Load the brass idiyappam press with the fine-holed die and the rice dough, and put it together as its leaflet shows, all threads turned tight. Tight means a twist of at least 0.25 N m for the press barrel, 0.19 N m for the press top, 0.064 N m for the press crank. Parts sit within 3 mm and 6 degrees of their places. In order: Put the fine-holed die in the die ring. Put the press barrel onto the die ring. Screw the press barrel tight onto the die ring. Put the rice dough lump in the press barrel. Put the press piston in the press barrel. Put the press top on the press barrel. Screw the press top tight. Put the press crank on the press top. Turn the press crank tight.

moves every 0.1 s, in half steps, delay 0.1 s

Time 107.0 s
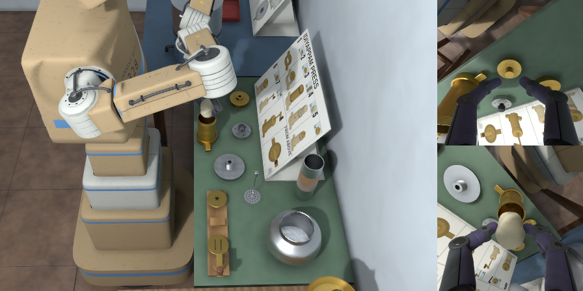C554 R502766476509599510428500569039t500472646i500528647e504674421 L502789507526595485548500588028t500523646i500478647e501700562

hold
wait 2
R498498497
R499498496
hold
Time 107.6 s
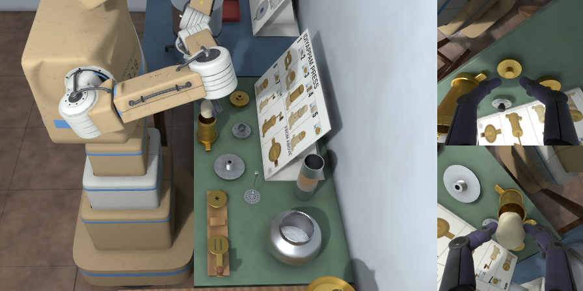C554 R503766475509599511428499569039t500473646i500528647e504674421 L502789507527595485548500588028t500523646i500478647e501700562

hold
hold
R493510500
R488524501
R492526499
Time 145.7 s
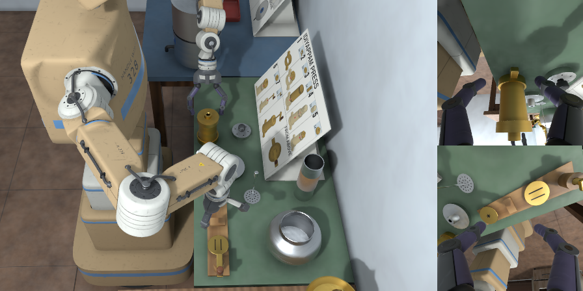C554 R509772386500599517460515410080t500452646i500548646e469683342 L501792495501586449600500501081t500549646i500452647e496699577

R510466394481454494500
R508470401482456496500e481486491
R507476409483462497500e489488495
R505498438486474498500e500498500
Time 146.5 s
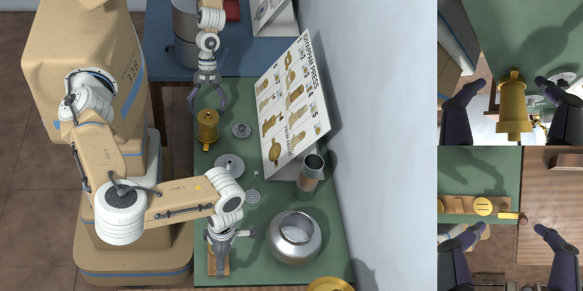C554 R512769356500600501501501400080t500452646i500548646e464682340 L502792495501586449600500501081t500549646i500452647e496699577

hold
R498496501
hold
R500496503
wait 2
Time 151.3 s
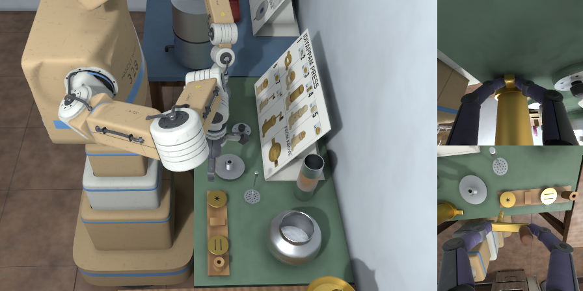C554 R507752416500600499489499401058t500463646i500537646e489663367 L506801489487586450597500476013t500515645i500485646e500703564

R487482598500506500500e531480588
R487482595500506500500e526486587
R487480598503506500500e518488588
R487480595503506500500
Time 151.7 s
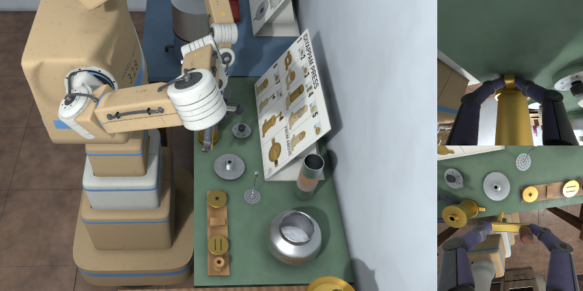C554 R504749437500600499485499401058t500463646i500537646e497658387 L506801489487586450597500476013t500515645i500485646e500703564

R485482596502506499500
R487482595502506499500
R487484595502506499500
R487490588502506499500
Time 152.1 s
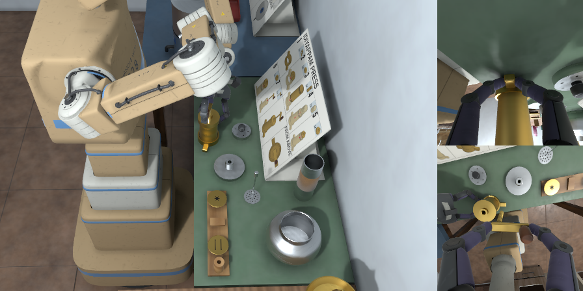C554 R502745462500600500479500402058t500463646i500537646e498656411 L506801489487586450597500476013t500515645i500485646e500703564

R490506561
R493522532500502500500
R498518511
R498504501
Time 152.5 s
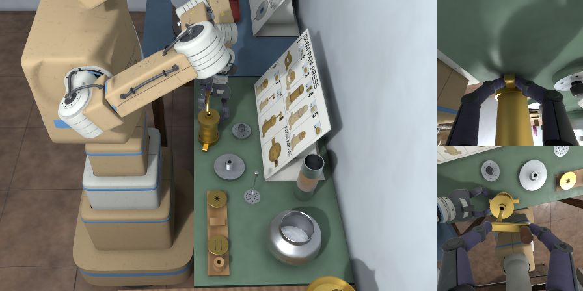C554 R501748471500600499477499403058t500463646i500537646e498658421 L506801489487586450597500476013t500515645i500486646e500703564

R498496497502500499500
hold
R499498498502498499500
R504506499501488502500
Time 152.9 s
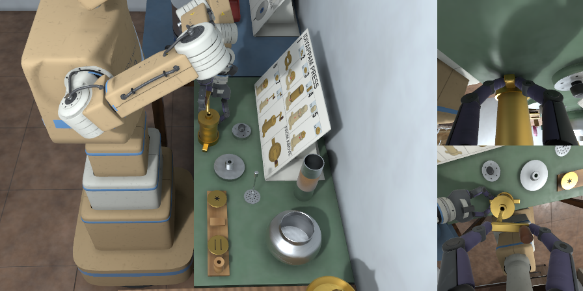C554 R501748471501600500477500403058t500463646i500537646e498658421 L506801489487586450597500476013t500515645i500486646e500703564

R510512497498478504500
R506512498500484503500
R500510500500494500500
R499510498
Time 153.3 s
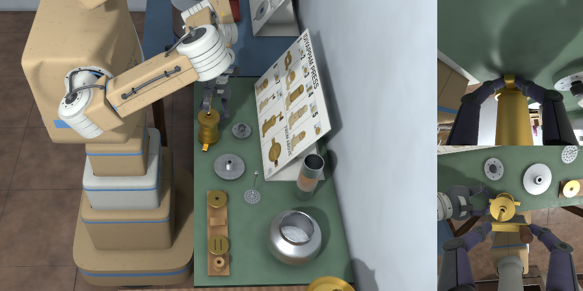C554 R503751471499600500488500401058t500463646i500537646e499660421 L506801489487586450597500476013t500515645i500486646e500703564

R497508500
R497504500
hold
hold
R494498499500526500500
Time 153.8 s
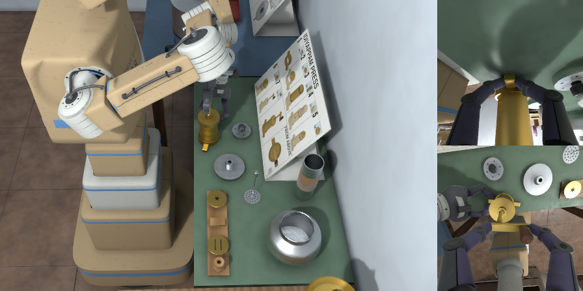C554 R503753471499600499489499401058t500463646i500537646e499661422 L506801489487586450597500476013t500515645i500486646e500703564

R488498501501556502500
R486498505501580502500
R484498509500594500500e505514504
R485498510500600500500e497500507
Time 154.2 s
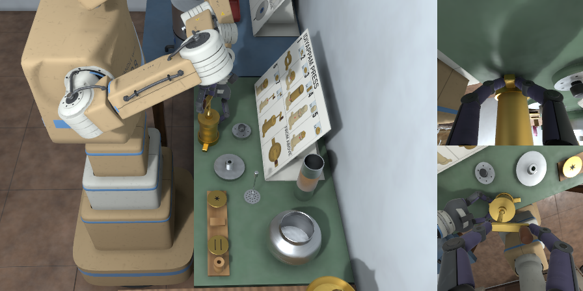C554 R501753472498600500445499417058t500463646i500537646e501664422 L506801489487586450597500476013t500515645i500486646e500703564

R487498512500602500500e497500510
R490498514500604500500e500506510
R494498516502604499500e498502511
R497498517502604499500e498504511
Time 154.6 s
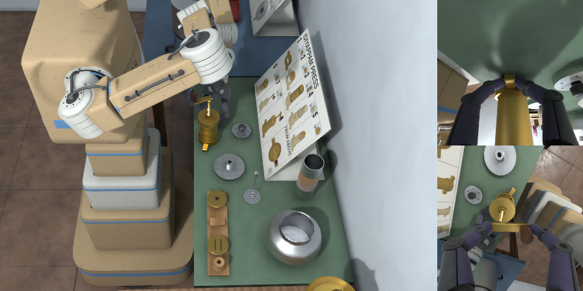C554 R499753474498600501405499470058t500463646i500537647e500664423 L506801489487586450597500476013t500515645i500486646e500703564

R500498517501602502500e496502515
R504498517501604502500e496502515
R508498514500604500500e500506510
R510498510500602500500e497502512
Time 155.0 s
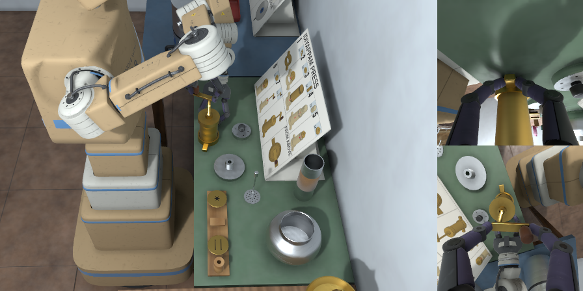C554 R499753479499600503412498547057t500463646i500537647e499664426 L506801490487586450597500476013t500515645i500486645e500703564

R511498509502604499500e499504508
R515498507502602499500e499504508
R514498502501594502500e497500507
R507498500500558500500
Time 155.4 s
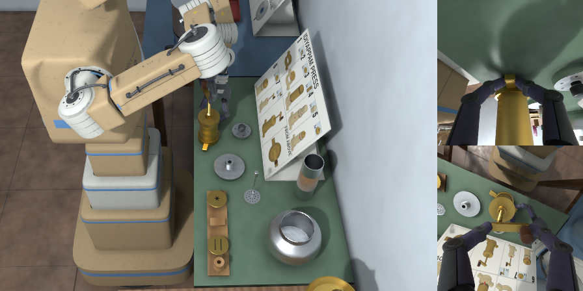C554 R502753481501600503471498596057t500463646i500537647e499665429 L506801490487586450597500476013t500515645i500486645e500703564

R502498499
R499498498502502499500
hold
R499498498500500500500
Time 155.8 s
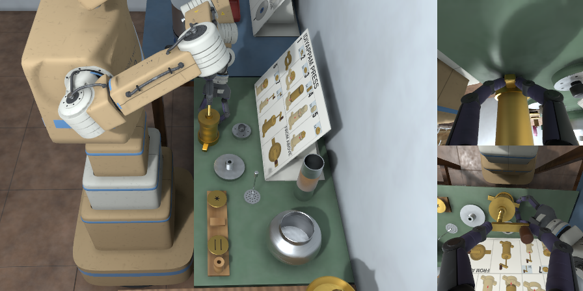C554 R503753481502600502497498600057t500463646i500537647e499665429 L506801490487586450597500476013t500515645i500486645e500703564

hold
hold
R499498498500502500500t500509498i500484497
R499496498500504500500t500503500i500495500
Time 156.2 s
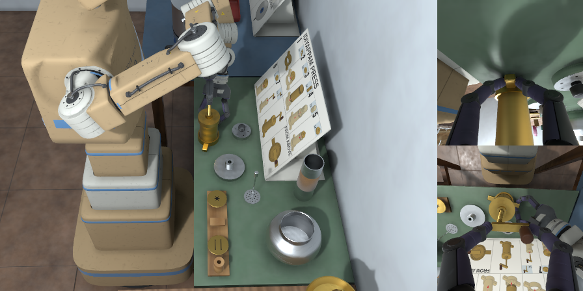C554 R503753481501600502497498600057t500463646i500537647e499665429 L506801490487586450597500476013t500515645i500486645e500703564

R499486498498500501500t500499500i500501500
R495476496497496502500t500497500i500503500
R477474492t500495500i500505500e490476497
R460480482t500490500i500510500e491470487
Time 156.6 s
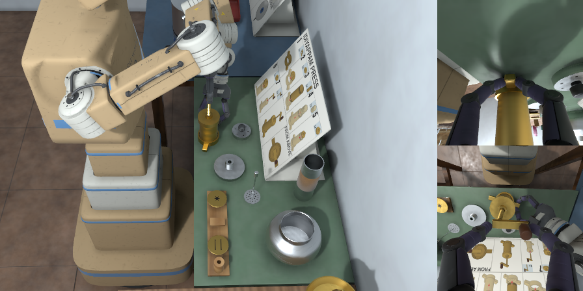C554 R503751481500600501497499600061t500462646i500539647e498664430 L506801490487586450597500476013t500515645i500486645e500703564

R463488458t500492500i500508500e502478464
R482496444i500504500
R513498473
R541498510
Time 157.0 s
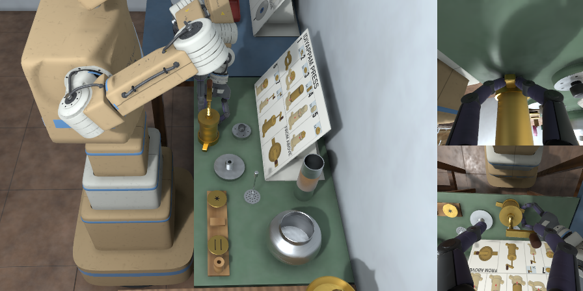C554 R497748474501600501497499600078t500453646i500547647e498659423 L506801490487586450597500476013t500515645i500486645e500703564

R557498511
R561498493
R556498468
R543500450
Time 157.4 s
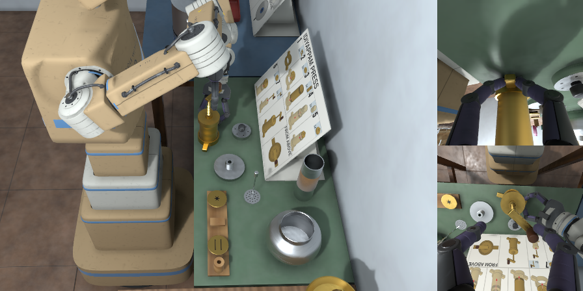C554 R509748474500600500497500600078t500452646i500547647e498660423 L506801490487586450597500476013t500515645i500486645e500703564

R520500439
R500498434e506492439
R477498437e500488441 Lt500491497i500516493
R459498446
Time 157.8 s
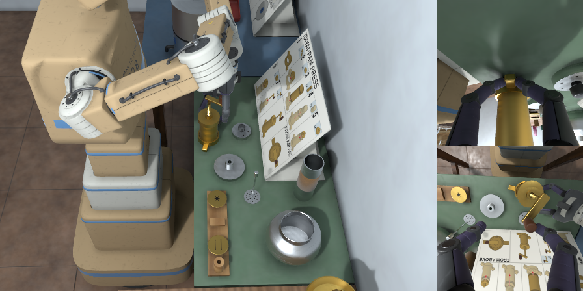C554 R514749460500600501497499600079t500452646i500547647e500659408 L506801490487586450597500476013t500515645i500486645e500703564

R446498465i500500499
R437498484
R433498506
R438498527
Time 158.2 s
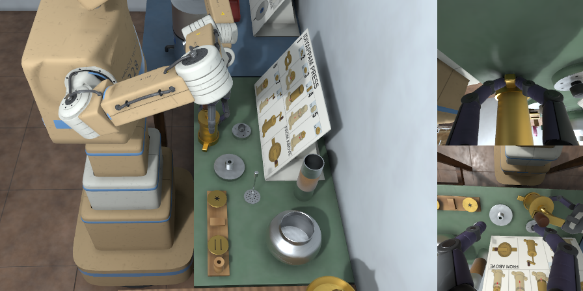C554 R502749454501600501497499600078t500452646i500547646e499658404 L506801490487586450597500476013t500515645i500486645e500703564

R452500547
R469500559
R492498565i500500501
R514496564
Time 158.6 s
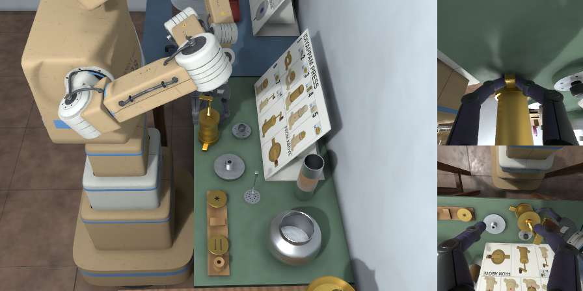C554 R493749463500600500497500600078t500452646i500547646e499658414 L506801490487586450597500476013t500516645i500486645e500703564

R534498552
R548498537e494502529
R560498516
R563498495
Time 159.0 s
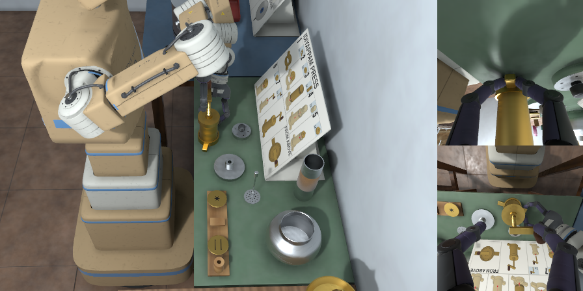C554 R501749475499600500497500600078t500452646i500547647e497659424 L506801490487586450597500476013t500516645i500486645e500703564

R559500473
R548498453i500500499
R527498441
R505498435
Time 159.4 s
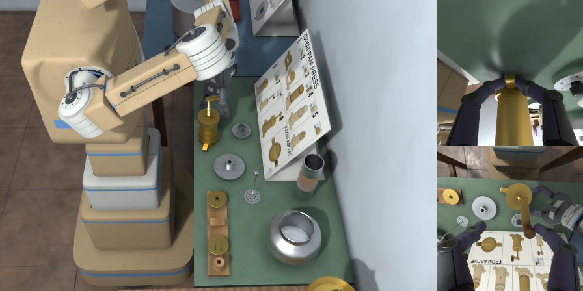C554 R514749468500600501497499600078t500452646i500547647e499659417 L506801490487586450597500476013t500515645i500486645e500703564

R483498436
R464498442e499490444
R448498458e497490461
R437498477i500499501e497494478
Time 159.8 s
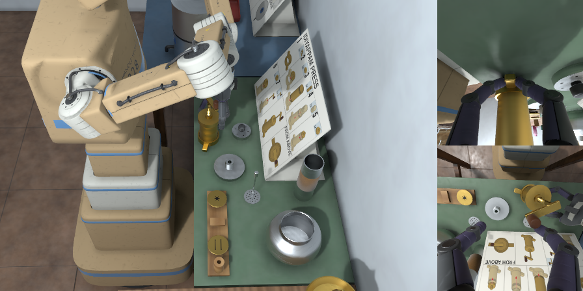C554 R509749455501600501497499600079t500452646i500547646e499657404 L506801490487586450597500476013t500515645i500486645e500703564

R434500500e498496504
R436500521
R449498542
R462498557
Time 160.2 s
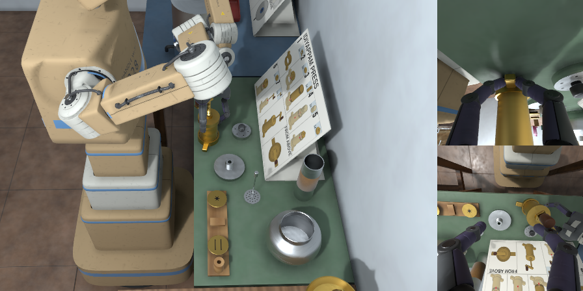C554 R498750456501600501497499600078t500452646i500547647e499657406 L506801490487586450597500476013t500515645i500486645e500703564

R485498565
R507498564i500501499
R530498555
R546498541
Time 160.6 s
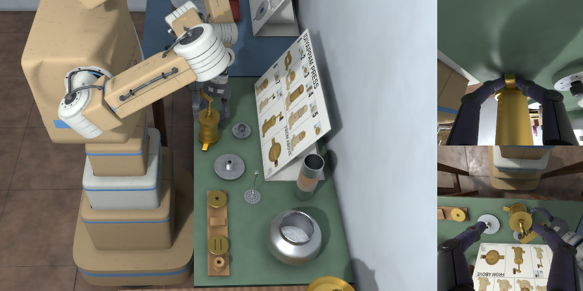C554 R495750471500600500497500600077t500452646i500546647e498658422 L506801490487586450597500476013t500516645i500486645e500703564

R558498520i500501500
R564498501
R558498478e504500485
R550498460e507496468
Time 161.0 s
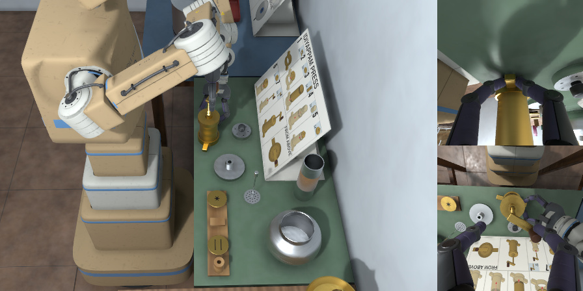C554 R507750475499600500497500600078t500452646i500547646e498659424 L506801490487586450597500476013t500516645i500486645e500703564

R532498445e512502452
R512500435
R491500433
R470498438
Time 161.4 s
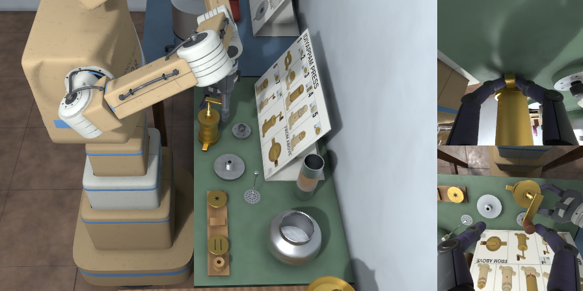C554 R515750464500600501497499600079t500452646i500548646e500659414 L506801490487586450597500476013t500516645i500486645e500703564

R450498454
R437498471
R434498493
R436498517
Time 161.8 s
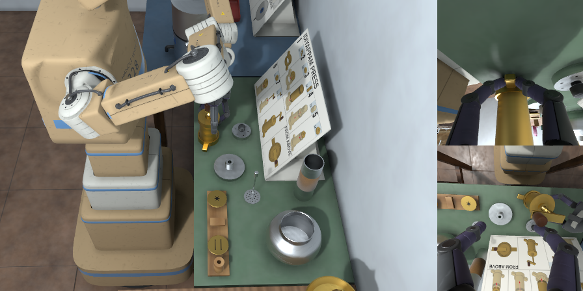C554 R503750453501600501497499600079t500452646i500548646e499658404 L506801490487586450597500476013t500516645i500486645e500703564

R445498537
R460498553
R481500563
R501500563e492502557
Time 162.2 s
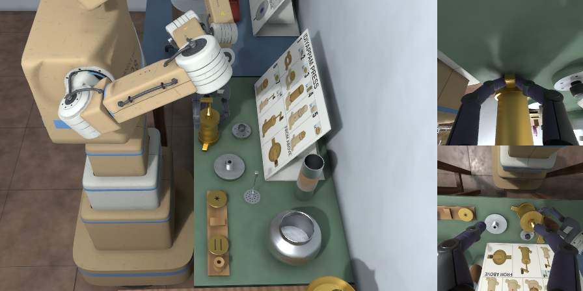C554 R493750463500600500497500600078t500452646i500547646e499658416 L506801490487586450597500476013t500516645i500486645e500703564

R523498557
R543496546
R555498525
R562498507
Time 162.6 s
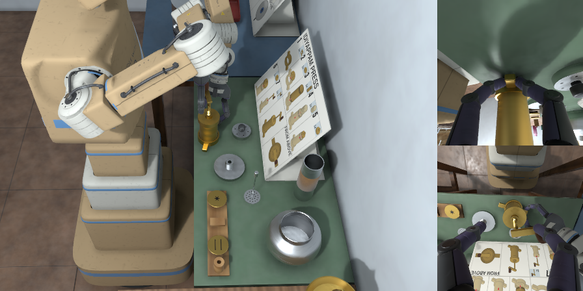C554 R499750474500600500497500600078t500452646i500547646e498659424 L506801490487586450597500476013t500516645i500486645e500703564

R560498484
R553498464
R538498446
R519500437
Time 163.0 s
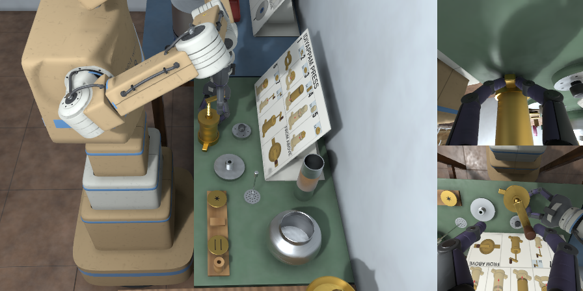C554 R513750470500600501497499600078t500452646i500547646e499660419 L506801490487586450597500476013t500516645i500486645e500703564

R501500443e504492450
R489498457
R489496478
hold
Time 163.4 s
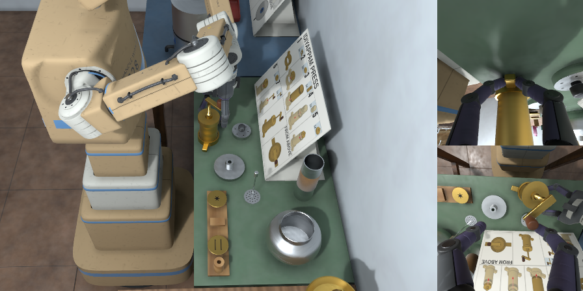C554 R514751460500600501497499600079t500452646i500548646e500659411 L506801490487586450597500476013t500516645i500486645e500703564

hold
hold
hold
R496500498
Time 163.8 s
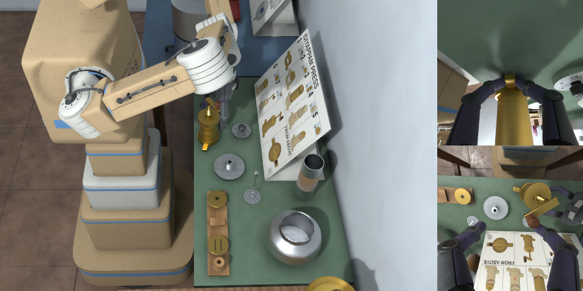C554 R513751459500600501497499600079t500452646i500547646e500658410 L506801490487586450597500476013t500516645i500486645e500703564

hold
R496498498
hold
hold
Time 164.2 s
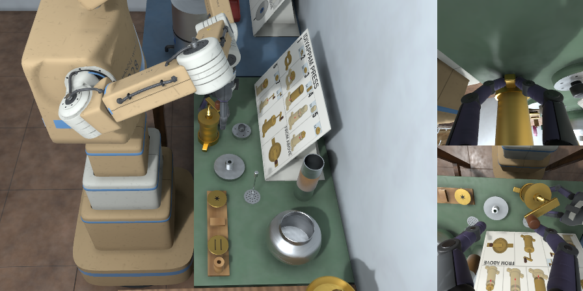C554 R513751459500600501497499600079t500452646i500547646e500659410 L506801490487586450597500476013t500516645i500486645e500703564

R497478500
R495462503500492500500
R485468523500464500500
R474482543500436500500
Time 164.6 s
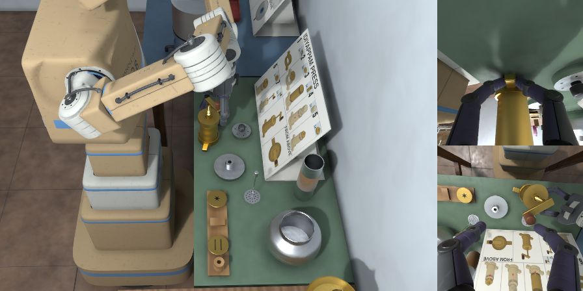C554 R512746461500600501485499599079t500452646i500547646e498655411 L506801490487586450597500476013t500516645i500486645e500703564

R470494554500424500500
R470506551500426500500e485494555
R480524531500452500500
R491540511500480500500
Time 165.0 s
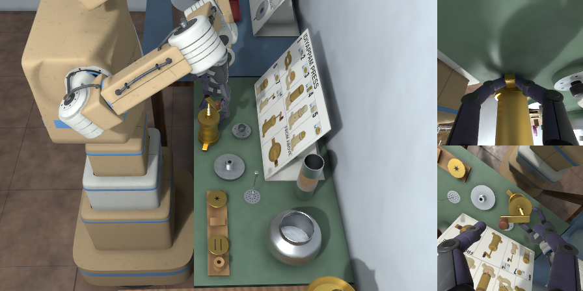C554 R507747471500600500442500581079t500452646i500547646e495654420 L506801490487586450597500476013t500516645i500486645e500703564

R497542502
R497534500
R498520497
hold
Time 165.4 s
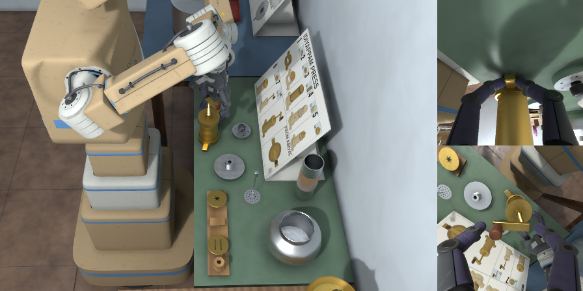C554 R507756472500600500438500579079t500452646i500547646e498659424 L506801490487586450597500476013t500516645i500486645e500703564

hold
hold
Rt500512500i500488500
hold
Ri500488500
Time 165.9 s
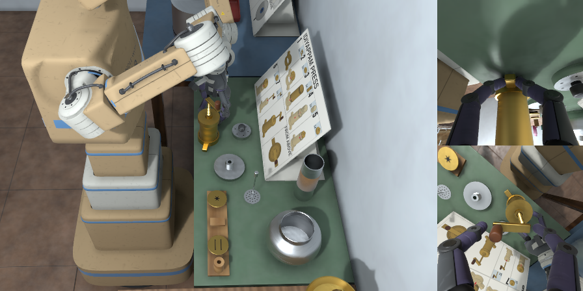C554 R507756472500600500438500579068t500458646i500543647e498659423 L506801490487586450597500476013t500516645i500486645e500703564

Rt500499500i500497500
Rt500504499i500489498
Rt500512498i500478496
Rt500516497i500473494
hold
R496498498500508500500t500519496i500471493
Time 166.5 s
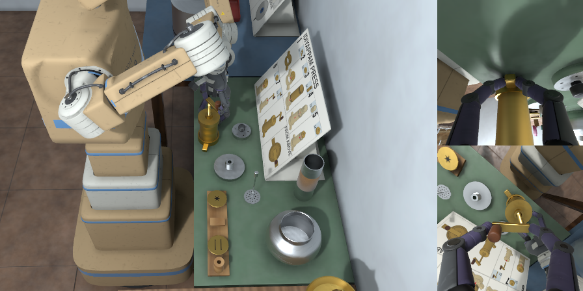C554 R507756472500600500438500579057t500464646i500538646e498659423 L506801490487586450597500476013t500516645i500486645e500703564

R495498496500522500500
R493498493502540499500t500518496
R490498493502554499500
R488498494500560500500
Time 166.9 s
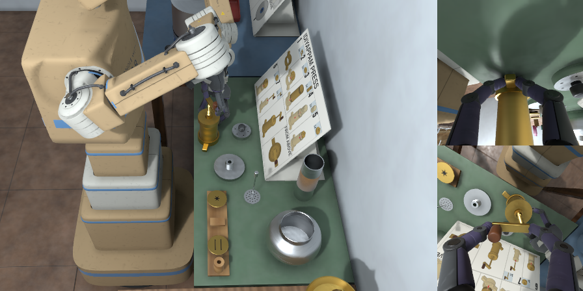C554 R505756471500600501463499593057t500464646i500538646e499661422 L506801490487586450597500476013t500516645i500486645e500703564

R487498495500562500500e505506497
R488498497500560500500
R486498498500560500500
R489498498500548500500
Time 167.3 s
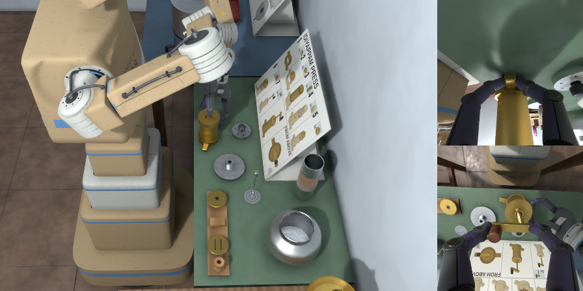C554 R503756471500600500503500600057t500464646i500538646e500662421 L506801490487586450597500476013t500516645i500486645e500703564

R493498497500524500500
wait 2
Rt500513498i500478496 L496496501t500492497i500511495
Rt500505499i500492499 Lt500497499i500504499
Rt500499500i500501500 Lt500501500i500499500
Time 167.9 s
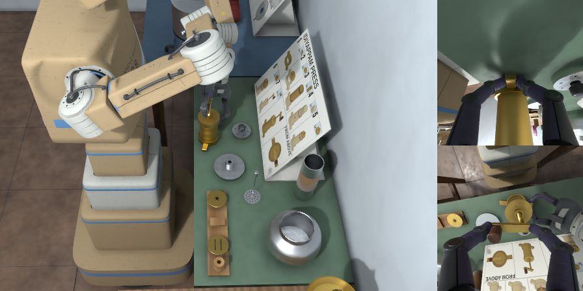C554 R502756471500600500519500598058t500464646i500538646e500663421 L506801490488586450597500476013t500517646i500487645e500703564

Rt500497500i500503500 L498494501t500503500i500496500
Rt500495500i500504500 L498494501t500504500i500495500
R499494498t500482500i500515500 L498492501t500517500i500482501
R499474498t500485500i500515500 L501480509t500520500i500479501
R497452500i500509500 L503466518t500515500i500482501
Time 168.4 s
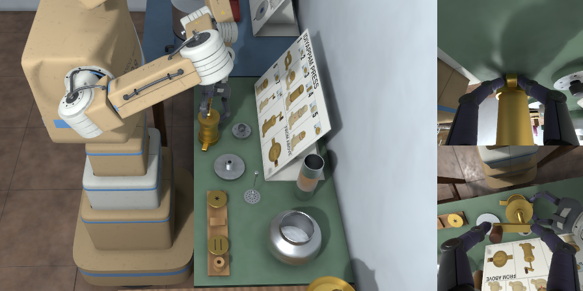C554 R502755470500600500519500598079t500453646i500548647e500662421 L506799490487586450597500476035t500528646i500477646e500701566

R497438495502500499500t500497500 L503456522
R495436486i500499500 L505450524
R491456460504500492500e488466449 L505444524i500498500
R487476430507500485500 L505442524
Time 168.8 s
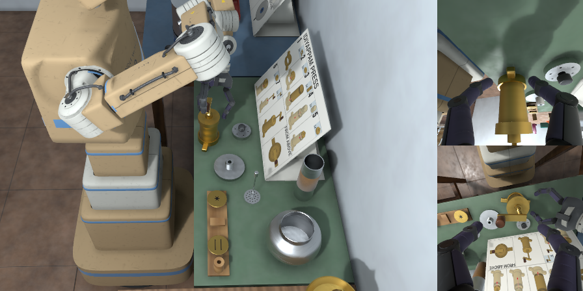C554 R502742468502600502519498598091t500446646i500554647e497654414 L507790496488586450597500476059t500538646i500463647e498693572

R484490416510500483500 L502450516
R486496412510500483500 L501460512
R488498428507500485500 L499478506
R489498447505500489500 L500492503
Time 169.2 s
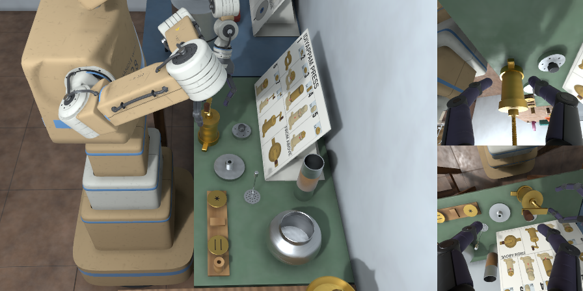C554 R499741451515598509518488598091t500446646i500554647e495652394 L508780499488586450597500476059t500538646i500462647e496687576

R493498473501500494500
hold
hold
R497498500
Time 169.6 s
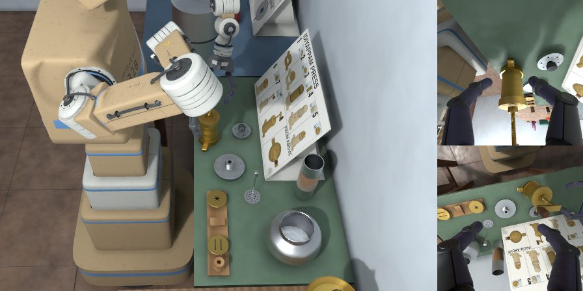C554 R498741446519598510518486597091t500446646i500554647e494652391 L508780500487586450597500476059t500538646i500462647e496687576

hold
L498498497
hold
L498496497
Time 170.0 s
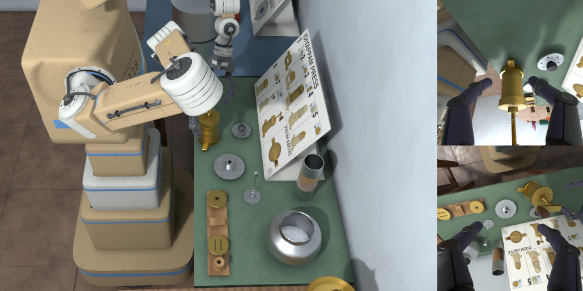C554 R498741446519598510518487598091t500446646i500554647e494652391 L508780499487586450597500476059t500538646i500462647e496687576

hold
hold
hold
hold
